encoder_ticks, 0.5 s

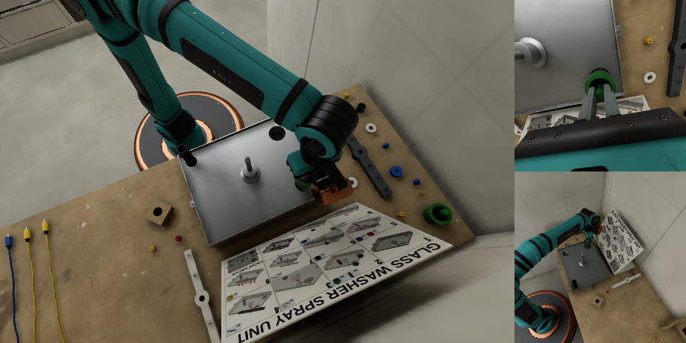R joints -38 2 100 0 79 32, 545 377 123, 0 0 -100, -11 99 0, 14. Camera 725 220 712, -36 6 -93, 29 95 -6
1616,2069,3180,2048,2941,2409,14

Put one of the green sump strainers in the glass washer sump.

1618,2077,3214,2048,2901,2408,0
